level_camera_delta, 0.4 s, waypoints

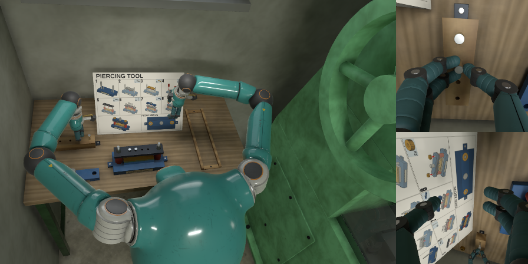R 58 1013 950, -19 94 28, 21 31 -92, 60, tips 0 -39 145, 12 38 147, -12 38 146. L -334 1144 828, 1 100 0, 24 0 -97, 2, tips 0 9 146, 12 -11 146, -12 -8 147. Base. Camera 1216, 14 77 63, 98 -18 0

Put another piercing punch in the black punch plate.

R500500500500500500501t500500500i500501500m500501500 L500490500500500500499t500495498i500503499m500503498
